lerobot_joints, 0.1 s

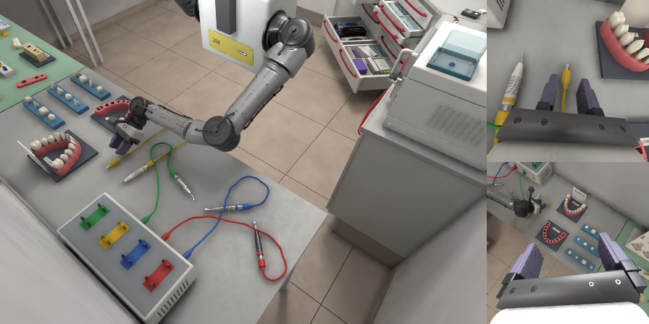R joints 55 117 -33 112 -44 63 -44, 348 -501 1294, 63 41 -67, 67 -72 19, 94. L joints 57 -3 -88 80 2 -79 -96, 558 -145 862, 81 -7 -58, -8 -100 -1, 34. Torso joints 337. Base. Camera 828 646 1688, -49 -38 -79, -63 78 1
{"right_j1.pos": 54.6, "right_j2.pos": 117.0, "right_j3.pos": -32.7, "right_j4.pos": 111.6, "right_j5.pos": -43.5, "right_j6.pos": 63.1, "right_j7.pos": -43.6, "right_grip.pos": 100, "left_j1.pos": 56.6, "left_j2.pos": -2.7, "left_j3.pos": -87.6, "left_j4.pos": 80.4, "left_j5.pos": 2.3, "left_j6.pos": -79.5, "left_j7.pos": -95.7, "left_grip.pos": 37, "t1.pos": 336.5, "forward.pos": 0.0, "left.pos": 0.0, "turn_left.pos": 0.0}

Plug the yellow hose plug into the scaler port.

{"right_j1.pos": 54.6, "right_j2.pos": 117.0, "right_j3.pos": -32.7, "right_j4.pos": 111.6, "right_j5.pos": -43.5, "right_j6.pos": 63.1, "right_j7.pos": -43.6, "right_grip.pos": 100, "left_j1.pos": 56.5, "left_j2.pos": -3.2, "left_j3.pos": -87.7, "left_j4.pos": 77.4, "left_j5.pos": 2.2, "left_j6.pos": -76.9, "left_j7.pos": -95.7, "left_grip.pos": 37, "t1.pos": 336.5, "forward.pos": 0.0, "left.pos": 0.0, "turn_left.pos": 0.0}
